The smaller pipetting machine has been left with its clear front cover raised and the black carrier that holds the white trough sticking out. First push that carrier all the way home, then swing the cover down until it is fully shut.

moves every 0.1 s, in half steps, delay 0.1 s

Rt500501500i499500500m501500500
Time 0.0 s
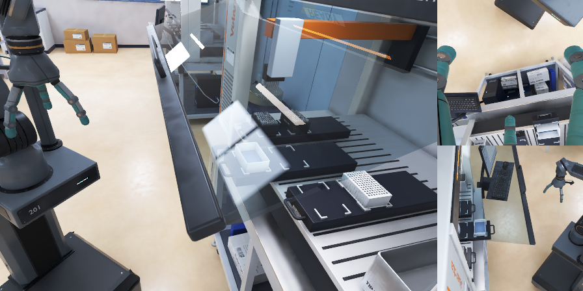C532 R402573388500600500550500587142t500418647i571541647m429541647e335510428

R513504506502504499500t500512500i490494500m510494500
R535512519505510497500
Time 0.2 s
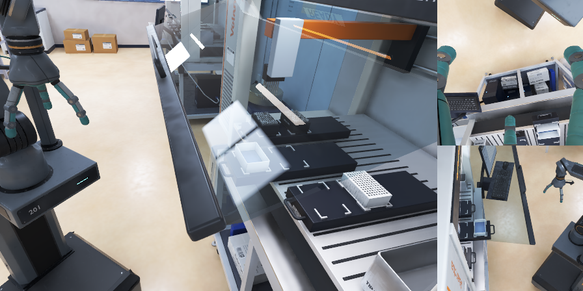C532 R402573388500600500550500587142t500418647i571541647m429541647e334510428

R562520533510518494500t500511499i491495499m509495499
R585528545513526490500t500507499i491495499m509495499
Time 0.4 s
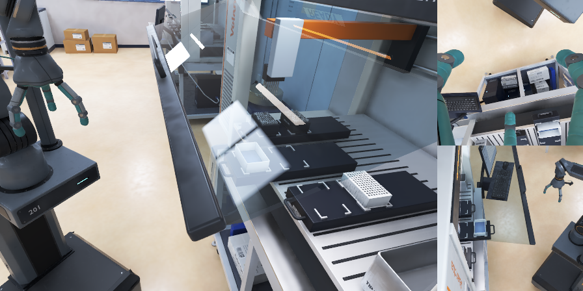C532 R404574389501600501552499585125t500429647i561535647m439535647e335510428

R601534552516530488500t500506500i490495500m510495500
R609538558517532485500t500505500i490494500m510494500
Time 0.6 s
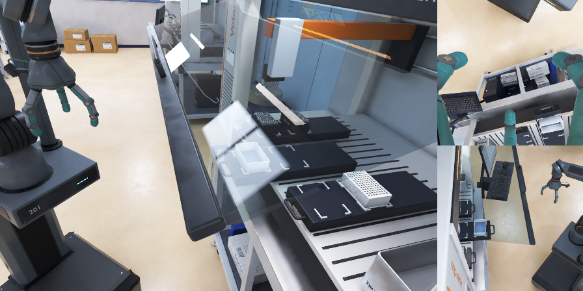C532 R411576393503600504558495581115t500433646i557533646m443533646e338510426

R613542561517534485500t500506500i489494500m511494500
R615542560516534484500t500507500i490494500m510494500
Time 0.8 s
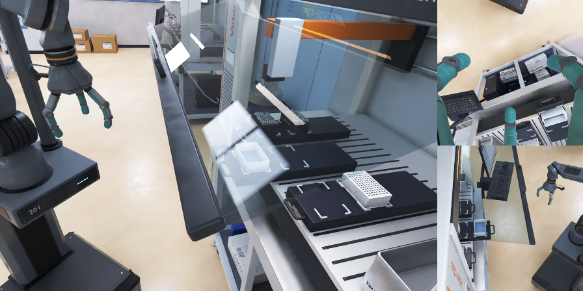C532 R420579398507599508564489576104t500437647i551529647m449529647e342510424

R609540558516532484500t500508500i490494500m510494500
R601538552514528485500t500508500i490494500m510494500
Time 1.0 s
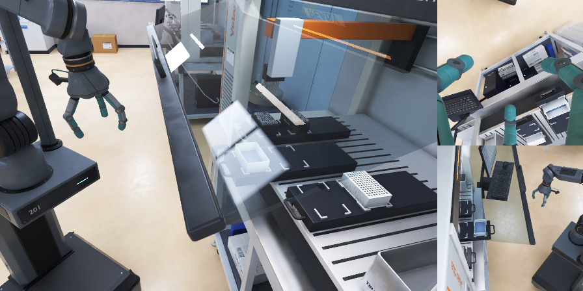C532 R429583402511599511570484569092t500441646i544526647m456526647e347510422

R585532545511524487500t500508500i490494500m510494500
R569526534509520488500t500509500i490494500m510494500
